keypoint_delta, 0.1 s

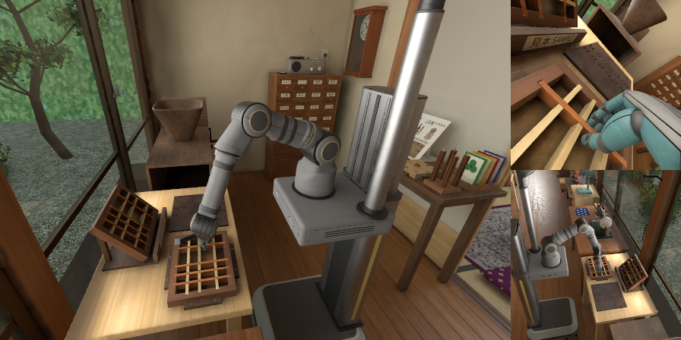R -163 625 644, -1 100 4, -18 -4 98, 10, tips 12 29 105, 18 50 106, 3 51 105. Base. Camera 649, 1 45 89, 100 -2 0

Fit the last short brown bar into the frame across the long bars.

R499499500503501487498500511t500491499i500508500m500508500 B500500500
